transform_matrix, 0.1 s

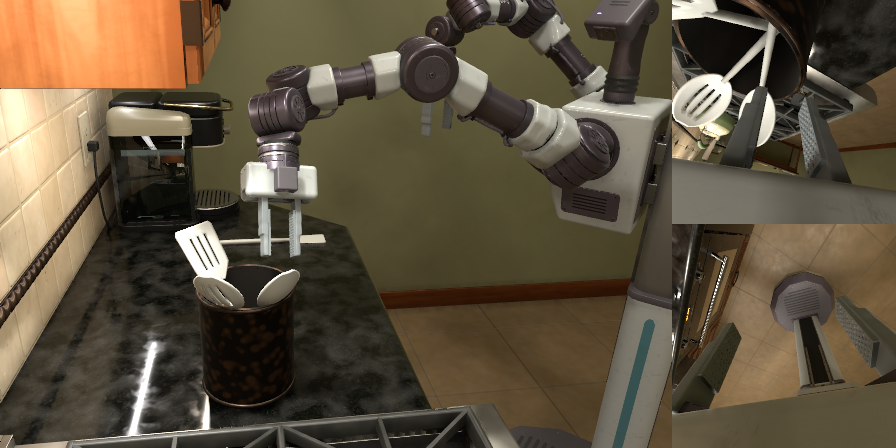R 444 53 271, 0 0 -100, 0 -100 0, 104. L 341 756 203, -36 39 -85, -55 -82 -14, 34. Camera -172 1334 567, 54 -75 -37, -81 -59 3
right matrix: 1.000 0.001 -0.003 0.444 0.001 -1.000 -0.002 0.053 -0.003 0.002 -1.000 0.271; gripper: 0.104
left matrix: 0.754 -0.551 -0.358 0.341 -0.415 -0.822 0.390 0.756 -0.509 -0.145 -0.848 0.203; gripper: 0.034

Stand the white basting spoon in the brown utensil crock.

right matrix: 1.000 0.001 -0.002 0.443 0.001 -1.000 -0.003 0.053 -0.002 0.003 -1.000 0.271
left matrix: 0.753 -0.548 -0.363 0.329 -0.415 -0.825 0.385 0.703 -0.510 -0.139 -0.849 0.225; gripper: 0.060
